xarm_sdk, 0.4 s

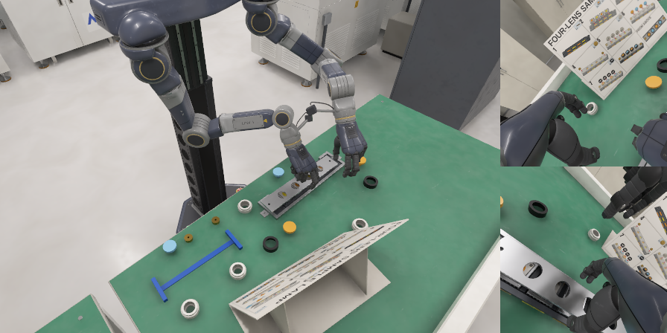R 430 78 57, -6 -4 -100, 100 -1 -6, 67, tips 15 6 124, 24 88 126, 6 88 125, -10 40 66, -21 39 60. L 539 124 172, 0 0 -100, -90 43 0, 61, tips 15 -9 125, 24 -84 125, 6 -85 125, -10 -40 66, -22 -39 59. Base. Camera 891 -544 906, -53 45 -72, 67 75 -3
right.set_servo_cartesian([429.6, 77.6, 57.2, -176.5, 2.3, 89.5])
right.set_gripper_position(590)
right.move_thumb(15.3, 6.0, 124.2)
right.move_index(23.9, 87.8, 125.6)
right.move_middle(6.3, 87.5, 125.2)
right.move_ring(-9.8, 39.9, 65.9)
right.move_little(-21.0, 38.6, 59.9)
left.set_servo_cartesian([539.2, 123.9, 172.1, 180.0, -0.3, -115.2])
left.set_gripper_position(537)
left.move_thumb(15.4, -8.9, 124.6)
left.move_index(23.9, -84.5, 125.2)
left.move_middle(6.4, -84.6, 125.0)
left.move_ring(-10.3, -40.3, 65.9)
left.move_little(-21.7, -39.3, 59.2)
base.move(0.0, 0.0, 0.0)

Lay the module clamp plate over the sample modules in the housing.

right.set_servo_cartesian([428.1, 77.5, 41.1, -177.4, 2.7, 89.4])
right.set_gripper_position(508)
right.move_thumb(15.3, 15.6, 124.2)
right.move_index(23.8, 83.9, 125.6)
right.move_middle(6.3, 83.2, 125.2)
right.move_ring(-9.8, 40.9, 65.3)
right.move_little(-20.8, 39.1, 59.0)
left.set_gripper_position(541)
left.move_thumb(15.5, -8.8, 124.6)
left.move_index(23.8, -83.8, 125.1)
left.move_middle(6.5, -84.4, 124.9)
left.move_little(-21.5, -39.3, 59.3)
base.move(0.1, 0.0, 0.0)
